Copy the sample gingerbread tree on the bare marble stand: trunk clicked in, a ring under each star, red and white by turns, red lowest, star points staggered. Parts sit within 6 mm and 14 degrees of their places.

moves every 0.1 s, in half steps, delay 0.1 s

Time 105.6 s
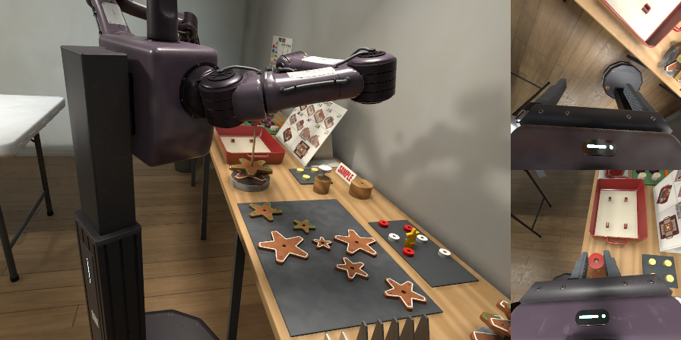C524 R506576537470571564591500542029e559519425 L435578592500600500572500431110e373490552

R499528497e501506506
R499544497
R499568497
R501590496
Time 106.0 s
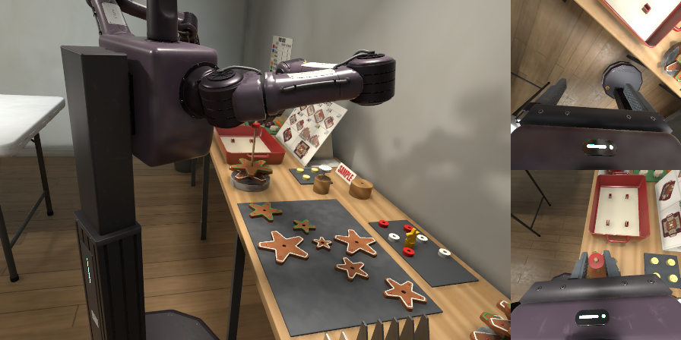C524 R506584537470571564591500542029e560523427 L435578592500600500572500431110e373490552

R501600496
R499600497e505546518
R499594497500502500500
R499586497
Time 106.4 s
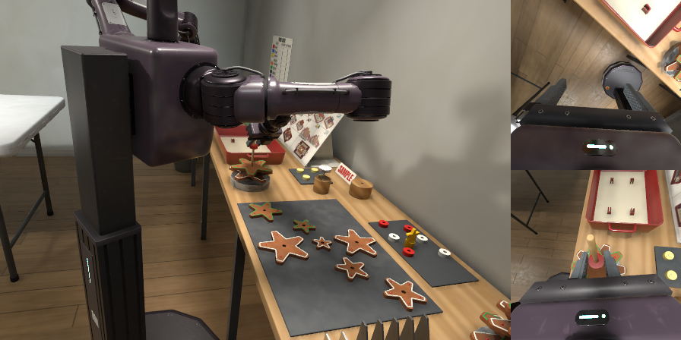C524 R506606537470571564591500542029e561534430 L435578592500600500572500431110e373490552

R501564496
R501536496502500501513
R501514496
hold
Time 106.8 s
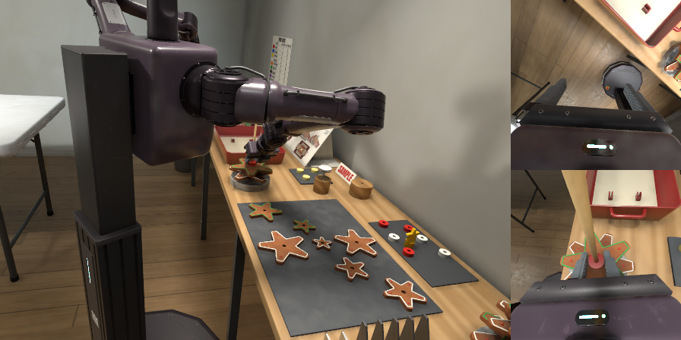C524 R506619537470571564591500542029e561539432 L435578592500600500572500431110e373490552

hold
hold
hold
hold
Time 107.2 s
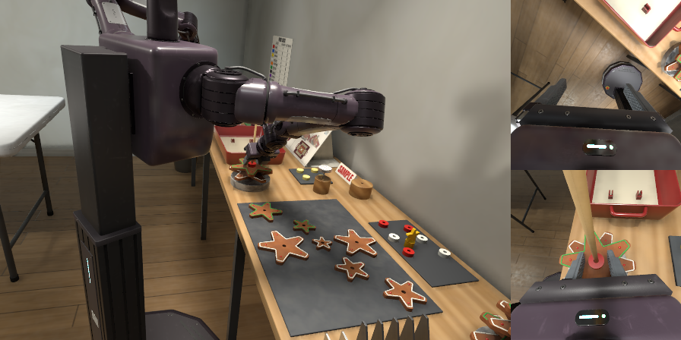C524 R506619537470571564591500542042e561539432 L435578592500600500572500431110e373490552

hold
R508490481
R516480463500500500540
R529468440500500500540
R539462422498500499540
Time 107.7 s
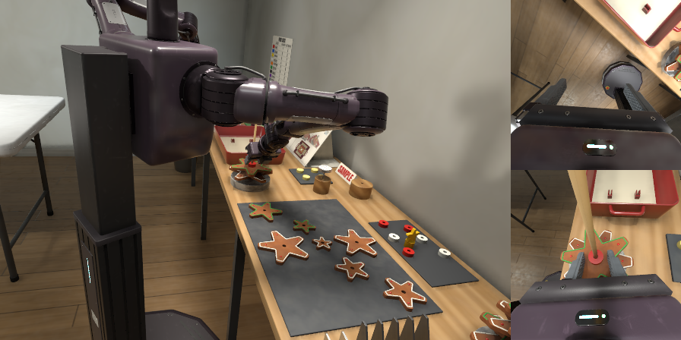C524 R508616532470571564591500542042e562537422 L435578592500600500572500431110e373490552

R550478413497500498540
R555500409494500498540e483488398
R558512409492502497534
R560514410491502496500
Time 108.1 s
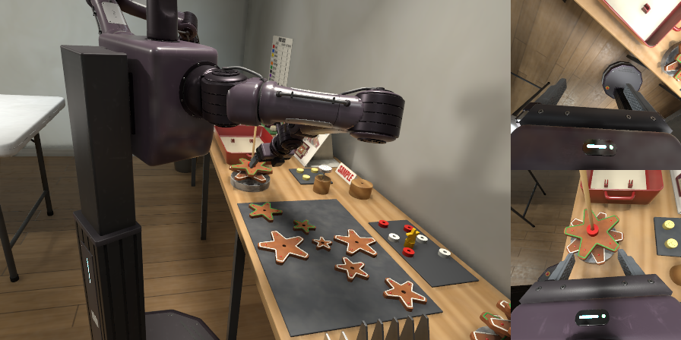C524 R519612513472573562591500541089e557535399 L435578592500600500572500431110e373490552

R558516409491500496500
R556516408491500496500
R551516404491502496500
R545516402492502497500
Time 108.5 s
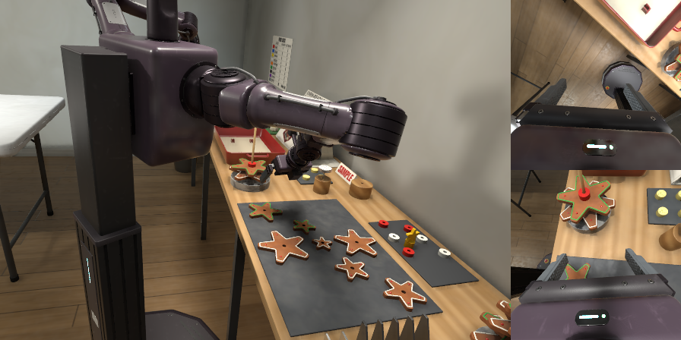C524 R531616493475578558592500540110e546537379 L435578592500600500572500431110e373490552

R537518400492500497500
R528518396491500496500
R518516393489502495500e423522435
R507516391491502496500e417524441
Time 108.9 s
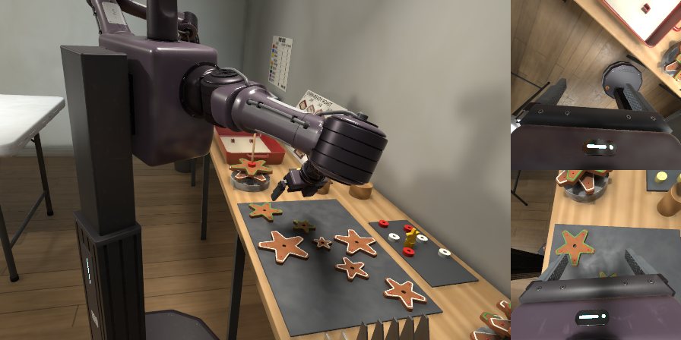C524 R538619471477581554592500539110e530542363 L435578592500600500572500431110e373490552

R499516392491500496500e411516446
R494516392491500496500e408508454
R493516391491502496500e410500462
R492516392491502496500e416494471
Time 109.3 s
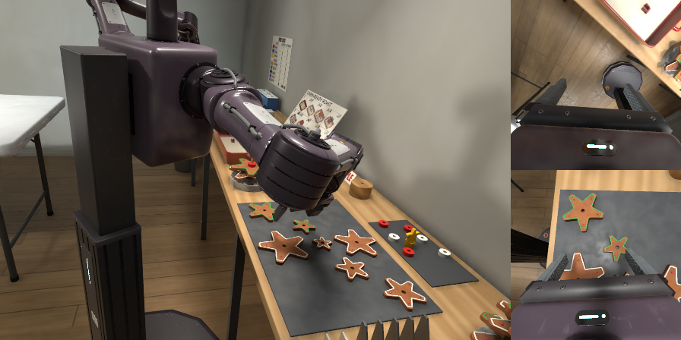C524 R538623447480585549593499538110e509544352 L435578591500600500572500431110e373490552

R491522399492500497500e429490480
R493528415492500497500e443486488
R495536443e475490495
R498538474e500498500
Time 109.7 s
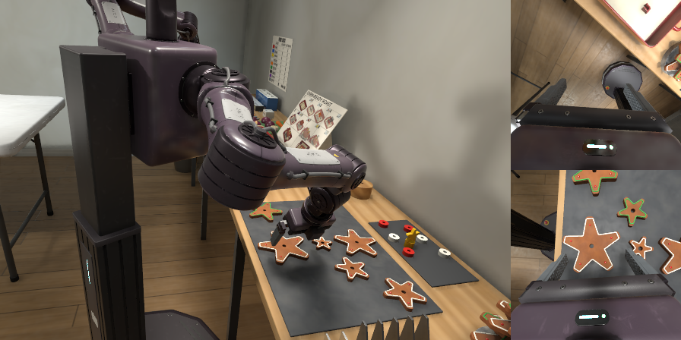C524 R536628428483588544593499537110e496542350 L435578591500600500572500431110e373490552

R500524490
hold
R497500498
hold
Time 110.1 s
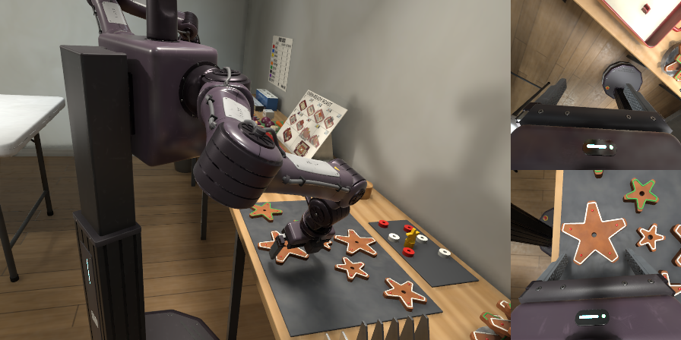C524 R536632426482588544593500538110e497542350 L435578592500600500572500431110e373490552

hold
hold
R500500500
R501500503
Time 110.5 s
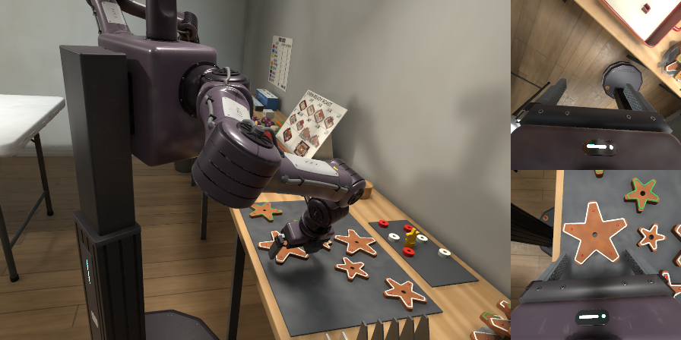C524 R535632426483588544593500537110e497542350 L435578592500600500572500431110e373490552

R499498502
hold
hold
hold
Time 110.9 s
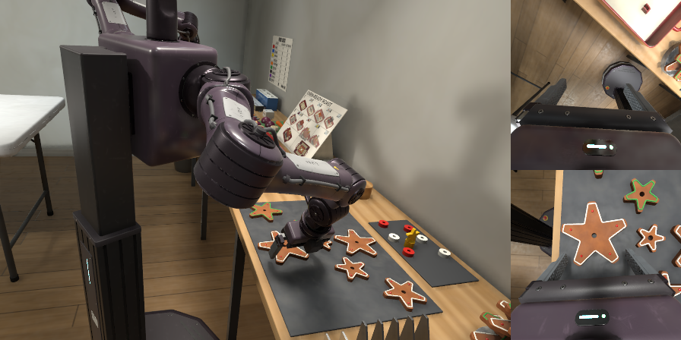C524 R535632426483588544593500537110e497542350 L435578592500600500572500431110e373490552

R499502497
R499506497
R499508494
R499510494
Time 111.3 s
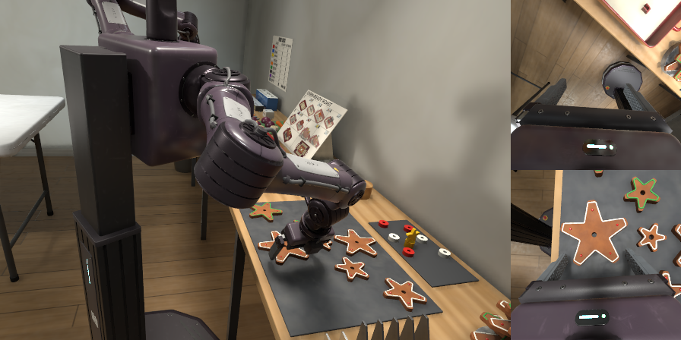C524 R536633426483588544593500538110e497542350 L435578592500600500572500431110e373490552

R498510496
R498510499
R498510499
R498506499e512492501
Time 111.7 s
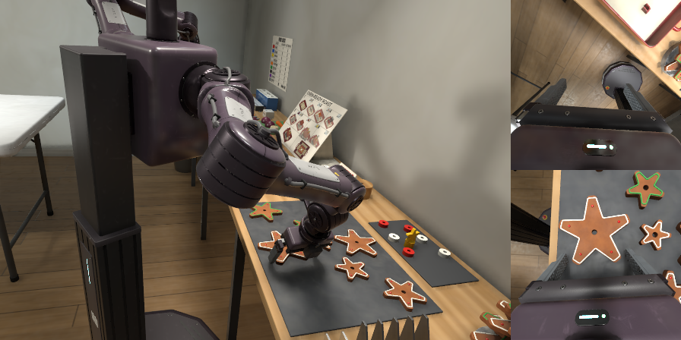C524 R536636425483588544593500537110e498542350 L435578592500600500572500431110e373490552

R498502499
hold
R500498500500502500500
hold
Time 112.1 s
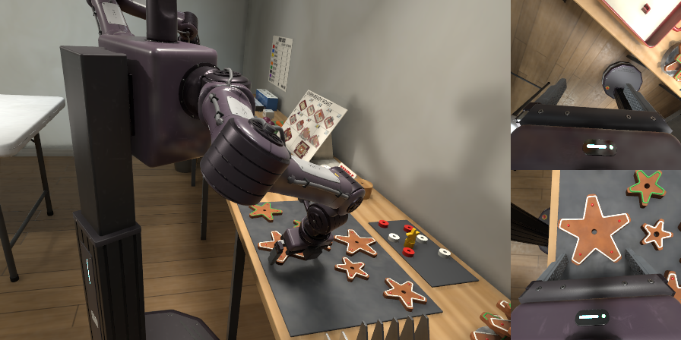C524 R536636425483588544593500537110e499541350 L435578592500600500572500431110e373490552

R498500499500500500495
hold
hold
R498498499
hold
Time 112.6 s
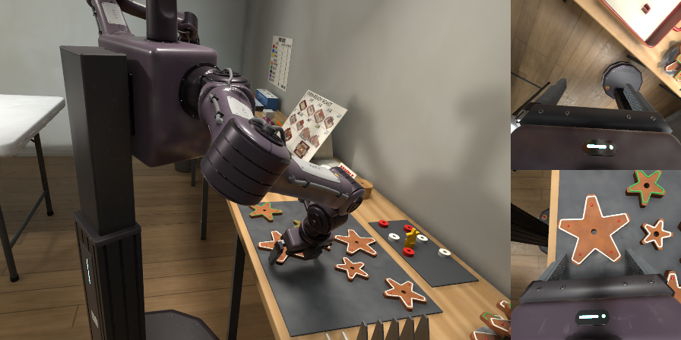C524 R536636425483588544593500537105e499541350 L435578592500600500572500431110e373490552

R498498499500500500495
hold
R498500499500500500495
hold
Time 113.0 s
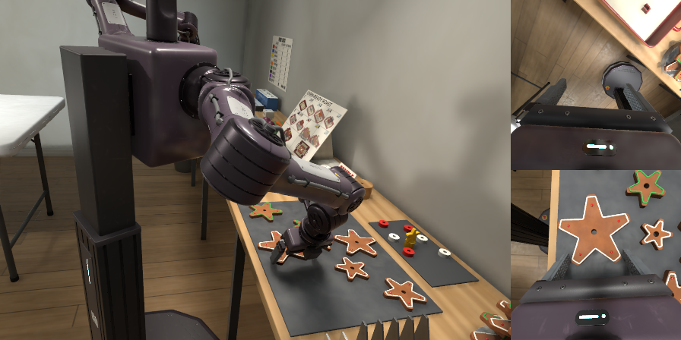C524 R536636425482588544593500537098e499541350 L435578592500600500572500431110e373490552

R498500499500500500495
hold
R498500499500500500495
hold
R498486499
R498466499
R499444512500496500500e491500499
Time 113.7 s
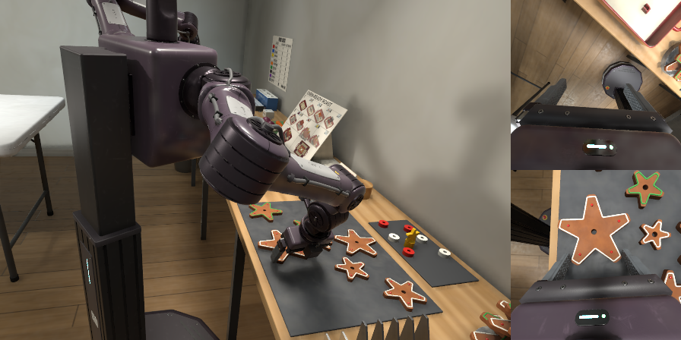C524 R536633425483588544593500537098e498540350 L435578592500600500572500431110e373490552

R501426527500492500500
R506420548500486500500
R510426567500482500500
R512428578500478500500e592490529
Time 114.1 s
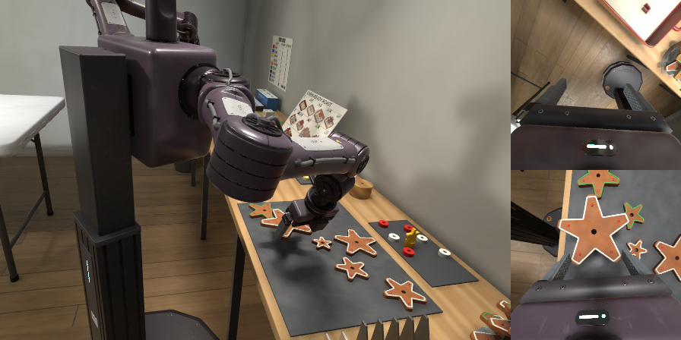C524 R537617435479589541589500546098e505540351 L435578592500600500572500431110e373490552

R511428580502478501500e600496535
R509430579502478501500e598504545
R510428577502478501500
R508428576500478500500
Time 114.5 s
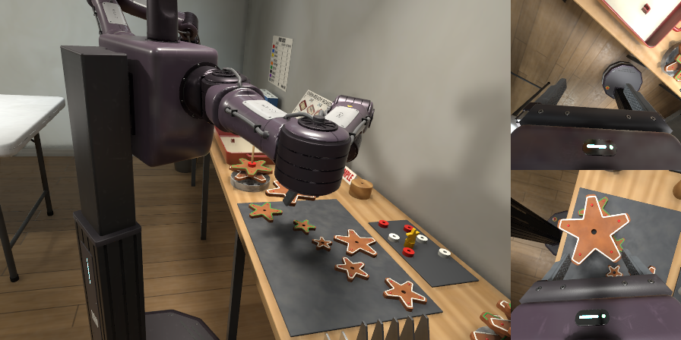C524 R541601453472588537580500560098e527539361 L435578592500600500572500431110e373490552

R507430578500478500500
R502434582500478500500
R495438584503476499500
R483444588503476499500e565466593
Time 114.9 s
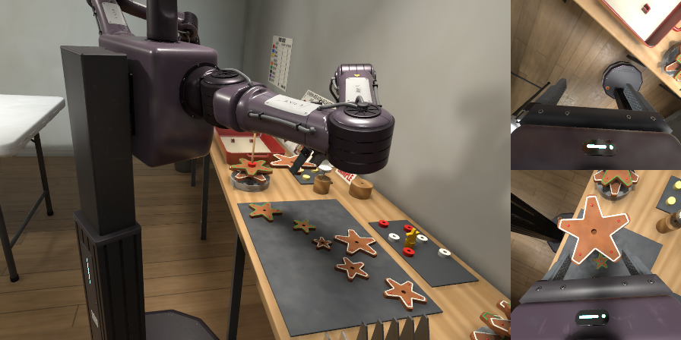C524 R542587471466588532568500573098e546535378 L435578592500600500572500431110e373490552

R474452591502476501500e556456602
R465460590500478500500e544446598
R456470589500478500500e530438598
R450474590503478499500e517434599
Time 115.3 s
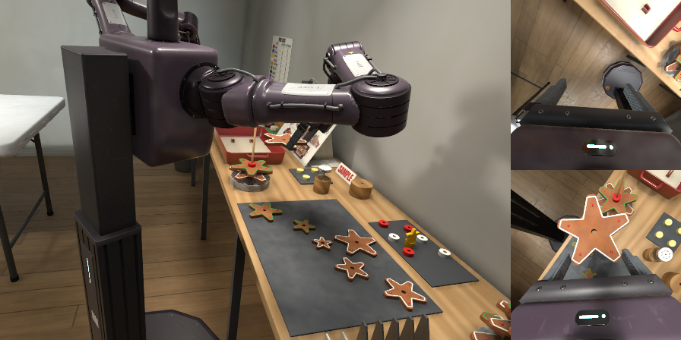C524 R535578491460588525554501584098e556523400 L435578592500600500572500431110e373490552

R447478587503478499500e509440601
R447480587502478501500e504454604
R447482587502480501500
R453484582502482501500
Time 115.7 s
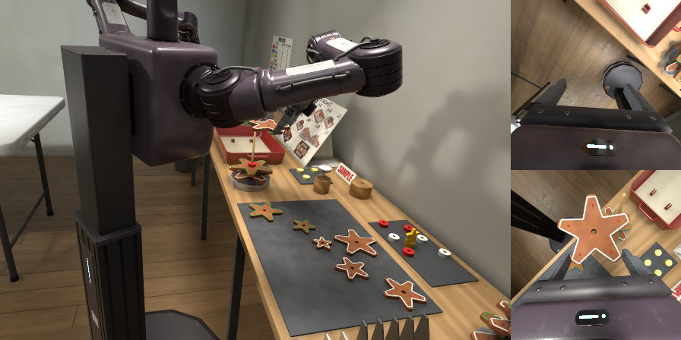C524 R524574512457588518540500592098e557512422 L435578592500600500572500431110e373490552

R462488573502486501500
R474496567
R482500561501498498500
R491508545
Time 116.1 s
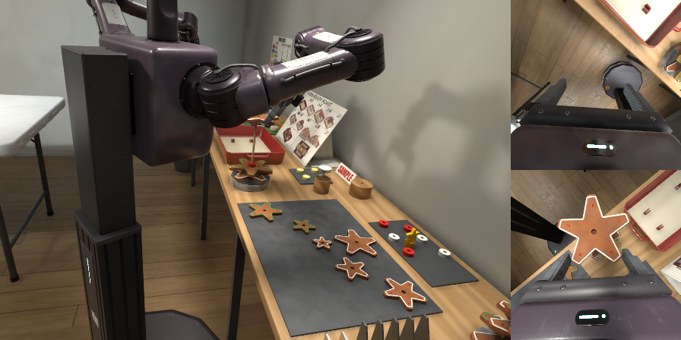C524 R518573528456588515533501594098e554509440 L435578592500600500572500431110e373490552

R497518522
R498516506502500501500
hold
hold
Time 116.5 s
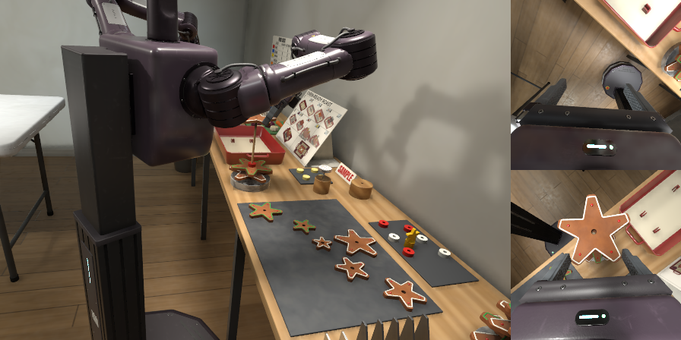C524 R518576531456588515533500594098e554511444 L435578592500600500572500431110e373490552

hold
hold
hold
hold
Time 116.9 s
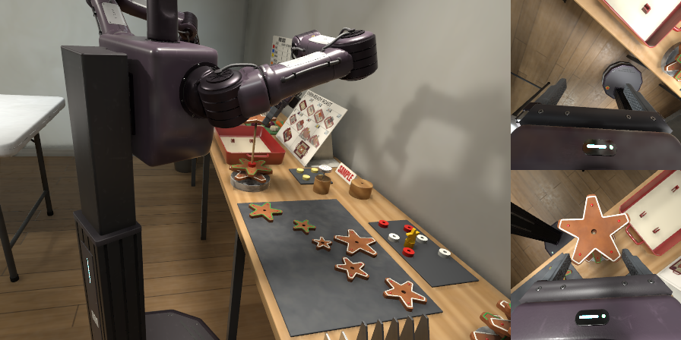C524 R518576531456588515533500594098e554511444 L435578592500600500572500431110e373490552

R502500494
hold
hold
hold
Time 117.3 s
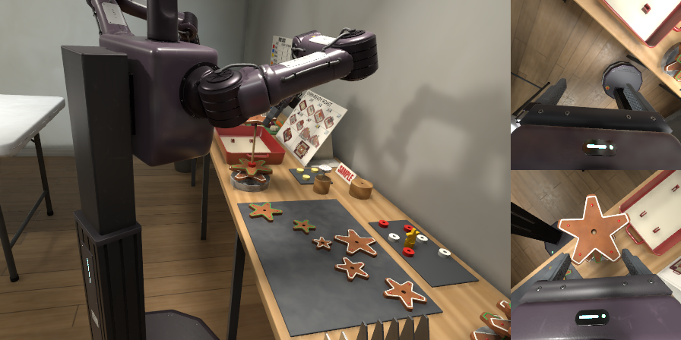C524 R518576531456588515533500594098e554511443 L435578592500600500572500431110e373490552

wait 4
R498500496
hold
R498504496
R498506496
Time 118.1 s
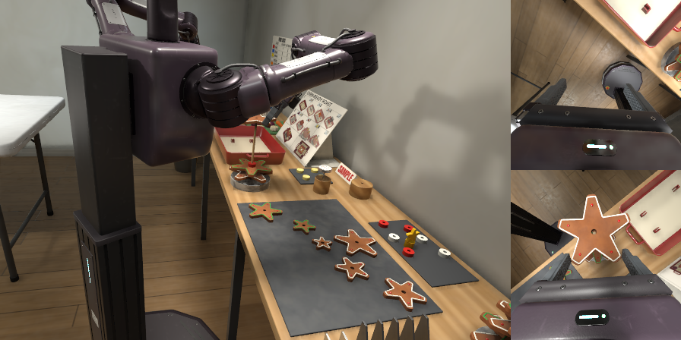C524 R518576531456588515533500594098e554511443 L435578592500600500572500431110e373490552

hold
R501500496
hold
R499500497
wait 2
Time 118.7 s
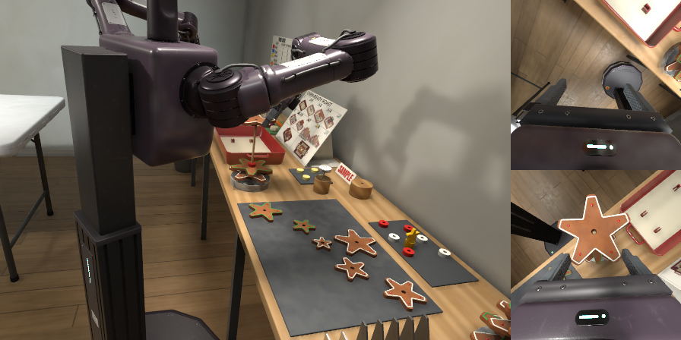C524 R517577531456588515533500594098e554512444 L435578592500600500572500431110e373490552

hold
R499504497
R499512497
R499528497
R501544496
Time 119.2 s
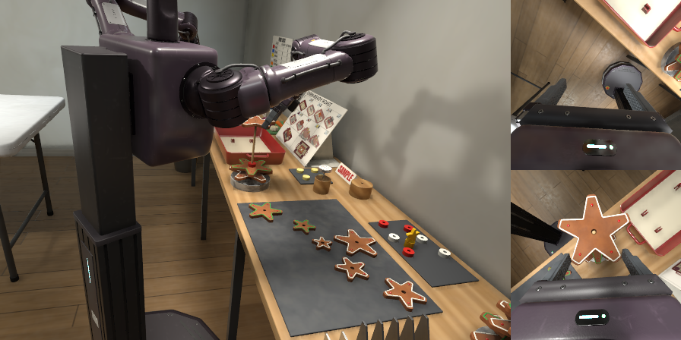C524 R517581531456588515533500594098e555513444 L435578592500600500572500431110e373490552

R501566496
R499580497
R499586497
R499586497
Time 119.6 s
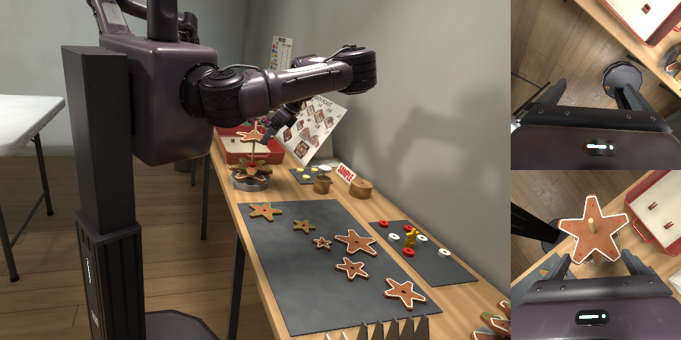C524 R517597531456588515533500594098e556521446 L435578592500600500572500431110e373490552

R499584497
R499578497
R499560497
R501538496502500501512
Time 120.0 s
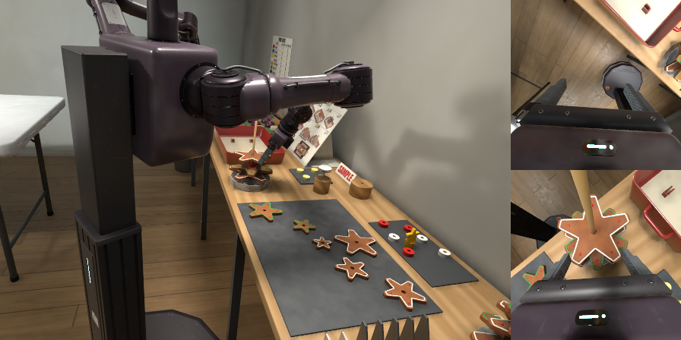C524 R517614531456588515533500594098e557529448 L435578592500600500572500431110e373490552

R501516496
hold
hold
hold
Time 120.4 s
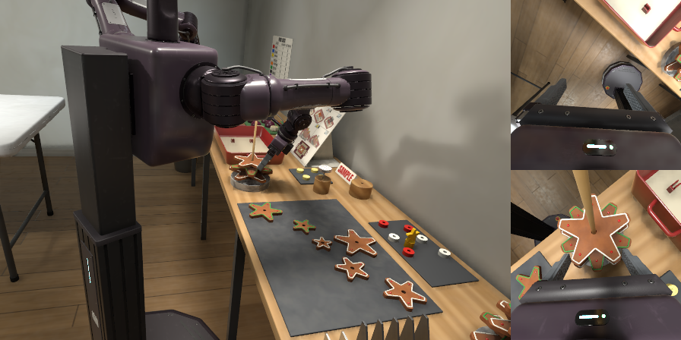C524 R517617531455588516533500594106e557531448 L435578592500600500572500431110e373490552

hold
hold
hold
R506478495
R518460491500502500460
